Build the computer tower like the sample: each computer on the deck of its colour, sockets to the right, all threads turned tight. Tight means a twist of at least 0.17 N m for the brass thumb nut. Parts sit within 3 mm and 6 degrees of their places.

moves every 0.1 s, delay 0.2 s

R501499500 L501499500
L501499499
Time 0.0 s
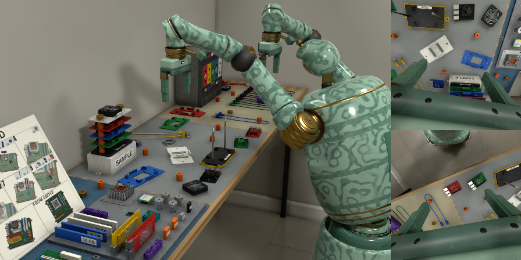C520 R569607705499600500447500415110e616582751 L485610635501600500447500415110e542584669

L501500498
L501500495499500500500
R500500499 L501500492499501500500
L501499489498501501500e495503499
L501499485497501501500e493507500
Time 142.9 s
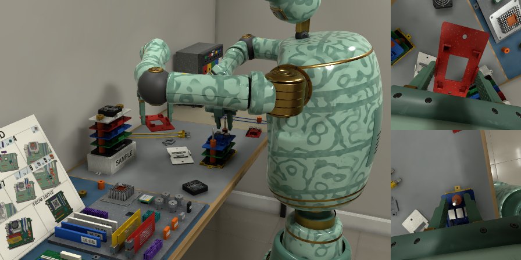C520 R527644670513593535593501464032e551576715 L473626622500600500404500471075e477577552

R520495530493498502500e550511532 L537505533500520500500
R526510539492498503500 L537505533500520500500
R527515541492498503504 L537505533500520500500
R526516539492498503500 L535505532501520500500e516511536
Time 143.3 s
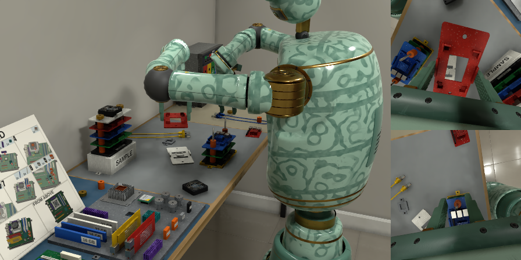C520 R533636679510595529594500466035e570577726 L488629636500600500400500501075e481580567

R526516538491497503503 L534505530501519500500e517512534
R527516539491497503500 L529504525501516501500
R527516540492497503500 L522502519500512500500
R525515539492497503500 L512500510500507500500
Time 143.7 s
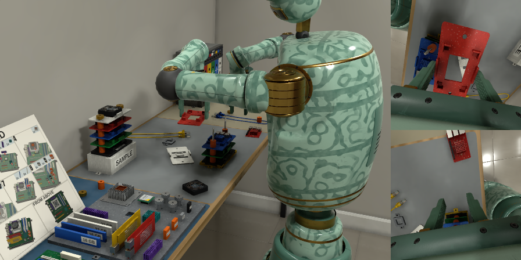C520 R544643696505599516595500469042e602584731 L503631650500600500404500529075e487584581

R525516538492497503504 L504500503
R522520534493498503500
R517524526494498502500
R510527515
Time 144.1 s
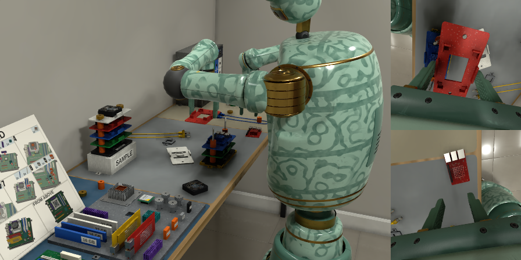C520 R555650713501600504596501473046e625580727 L507632654500600500407500537075e490584584

R504527506
R501517500
hold
hold
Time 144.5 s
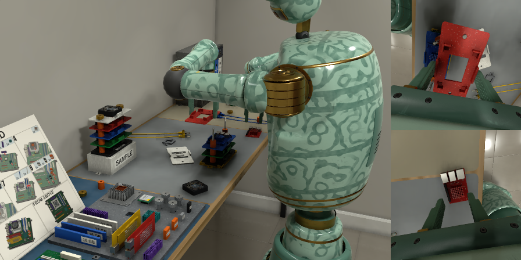C520 R559661719500600500597500474046e626580727 L507632654500600500407500537075e489584584

hold
L502500500
L513502501
L525503502501501499500
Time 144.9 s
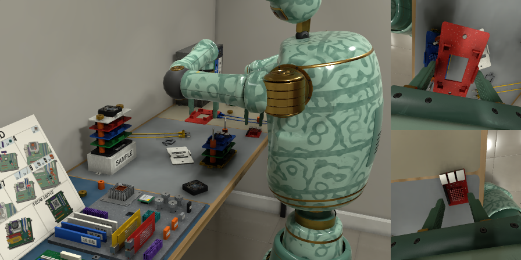C520 R559662719500600500597500474046e626580727 L507632654500600500407500537075e490584584

L531504502501502499500
L529504502501502499500
L521505502
L514507501
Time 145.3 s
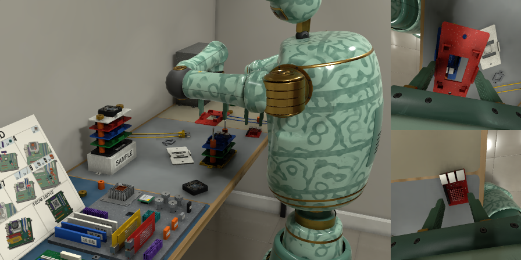C520 R559662719500600500597500474046e626580727 L519634655501600501408500539075e492585587

L506508500
L502507500
L500507500
L500507499
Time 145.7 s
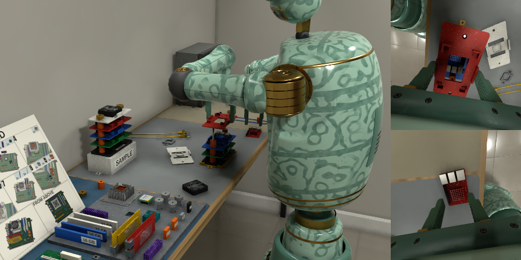C520 R559662719500600500597500474046e626580727 L522637655501600501408501539075e493587589

R500500500 L500507499
hold
hold
hold
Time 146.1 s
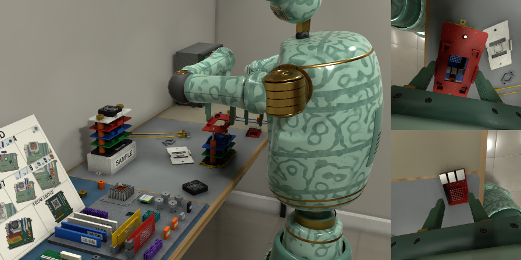C520 R559662719500600500597500474046e626580727 L522638655501600502408500539076e493588588

L500496500
L500490500
L500486500
L498485499
L484490498497500501500
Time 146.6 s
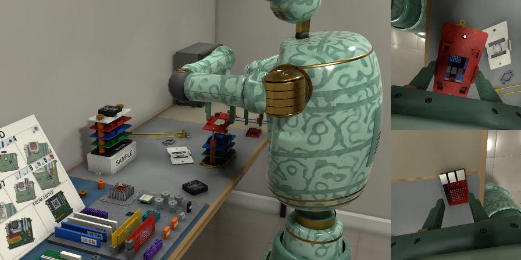C520 R559662719500600500597500474046e626580727 L522636655501600501408501539075e493585589

L470496498495500502500
L466499497494500503500
L470499497495500503500
L482499498497500502500
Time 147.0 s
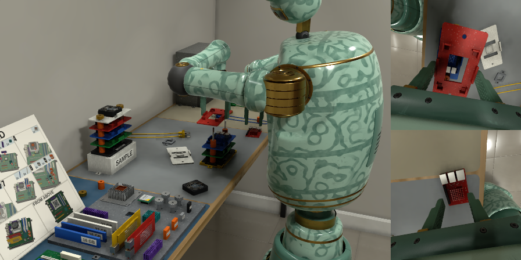C520 R559662719500600500597500474046e626580727 L514633655500600496408501539075e492582588

L494499499
hold
hold
L502500500
